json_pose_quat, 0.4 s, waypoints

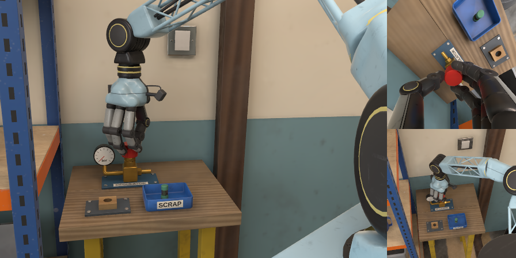R 801 -125 108, -1 0 -100, -38 93 1, 34, tips 0 -25 175, 30 8 173, 0 32 179, -30 9 173. Camera -7 375 398, 72 -65 -25, -66 -75 3
{"arm": {"position": [0.801, -0.125, 0.108], "rotation": [0.004, 0.192, -0.981, -0.003], "gripper": 0.034, "thumb": [0.000, -0.025, 0.175], "index": [0.030, 0.008, 0.173], "middle": [0.000, 0.032, 0.179], "ring": [-0.030, 0.009, 0.173]}}

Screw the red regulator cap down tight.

{"arm": {"position": [0.801, -0.121, 0.109], "rotation": [0.003, -0.183, -0.983, 0.001], "gripper": 0.020, "thumb": [0.000, 0.001, 0.164], "index": [0.030, 0.008, 0.174], "middle": [0.000, 0.009, 0.172], "ring": [-0.030, 0.008, 0.173]}}
